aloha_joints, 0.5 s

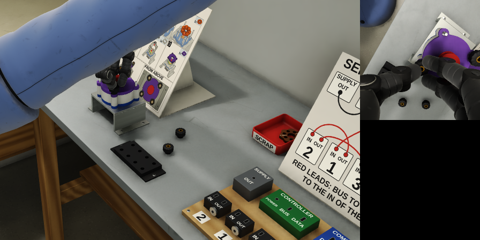R joints 122 28 -107 126 -72 22 162, 581 -52 134, 0 0 -100, 91 42 0, 0, tips 0 -9 174, 15 12 177, -15 13 177. Torso joints 546. Camera -159 -977 832, 60 57 -56, 71 -70 5
[2.135, 0.488, -1.874, 2.201, -1.254, 0.380, 2.836, 0.00, 0.000, -0.009, 0.174, 0.015, 0.012, 0.177, -0.015, 0.013, 0.177, 0.546]

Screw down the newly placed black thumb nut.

[2.162, 0.484, -1.907, 2.202, -1.223, 0.385, 2.100, 0.11, 0.000, -0.021, 0.176, 0.015, 0.018, 0.178, -0.015, 0.019, 0.178, 0.546]
